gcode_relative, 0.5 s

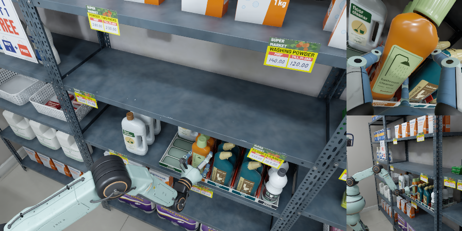R 655 -387 143, 99 -13 0, -13 -99 -3, 94, tips 0 -56 148, 45 31 147, -46 30 147. Base. Camera -35 -556 1071, 66 30 -69, 42 -91 0

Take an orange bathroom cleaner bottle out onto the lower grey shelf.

G91 G1 X-1.0 Y-0.1 Z4.0 A0.0 B0.0 C0.0 S79.1
